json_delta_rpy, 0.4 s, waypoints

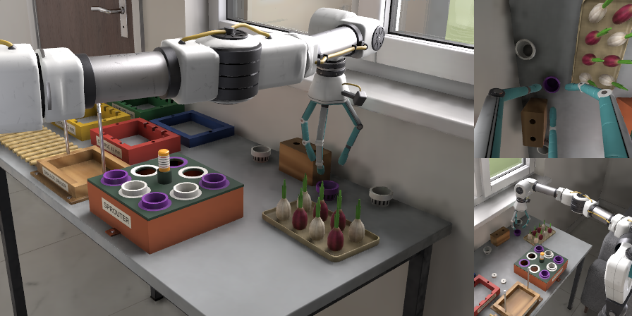R 804 -165 87, 7 5 -100, -87 49 -3, 59, tips 0 -36 199, 31 18 200, -31 18 200. Base. Camera -128 -1004 605, 59 72 -38, 78 -63 0

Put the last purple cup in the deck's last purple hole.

{"arm": {"position": {"x": 8.4, "y": -5.5, "z": -47.2}, "rotation": {"roll": -0.6, "pitch": -0.7, "yaw": 0.4}, "thumb": {"thumb_x": 0.0, "thumb_y": 0.9, "thumb_z": 0.0}, "index": {"index_x": -1.3, "index_y": -1.0, "index_z": 0.0}, "middle": {"middle_x": 1.4, "middle_y": -1.0, "middle_z": 0.0}}, "base": {"forward": 0.1, "left": 0.0, "turn_left": 0.0}}
